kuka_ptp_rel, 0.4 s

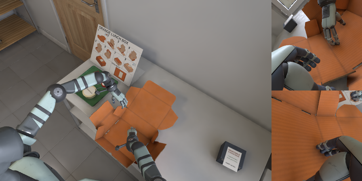R joints 85 27 69 95 29 21 -74, 521 -20 12, 3 3 -100, 75 66 4, 81, tips 12 -11 103, 18 87 105, 3 88 105, -11 90 103. L joints 101 19 49 47 29 -60 -110, 607 148 124, -10 -2 -99, -15 99 0, 54, tips 13 -5 105, 17 -72 105, 4 -72 105, -10 -73 102. Torso joints 684. Base. Camera 199 -331 1166, 44 37 -82, 64 -77 0

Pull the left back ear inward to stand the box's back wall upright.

R: PTP_REL {A1 0.00, A2 0.02, A3 0.00, A4 0.05, A5 -0.01, A6 0.03, A7 0.00}
R: GRIP(80.4)
L: PTP_REL {A1 -5.22, A2 -1.41, A3 -0.69, A4 -3.75, A5 -3.66, A6 0.65, A7 0.07}
L: GRIP(44.2)
L: SET_thumb({thumb_x -0.5, thumb_y -5.4, thumb_z 0.0})
L: SET_index({index_x 0.0, index_y 4.3, index_z 0.0})
L: SET_middle({middle_x 0.0, middle_y 2.2, middle_z 0.0})
L: SET_ring({ring_x 0.0, ring_y 2.5, ring_z 0.0})
